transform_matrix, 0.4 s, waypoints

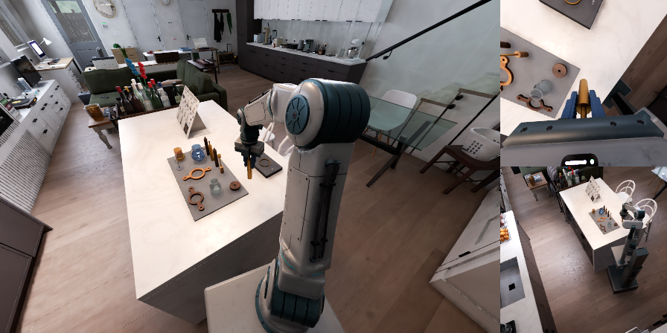R 517 -52 228, 0 -1 -100, -68 -74 0, 22. Base. Head -19 42. Camera 1 122 714, 70 -24 -67, -32 -95 0
matrix: 0.737 -0.676 0.004 0.517 -0.676 -0.737 -0.008 -0.052 0.009 0.003 -1.000 0.228; gripper: 0.022
base: 0.000 0.000 0.000
head: -0.329 0.740

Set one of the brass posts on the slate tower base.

matrix: 0.737 -0.676 0.003 0.519 -0.676 -0.737 -0.010 -0.049 0.009 0.005 -1.000 0.229; gripper: 0.000
base: 0.046 0.004 0.160
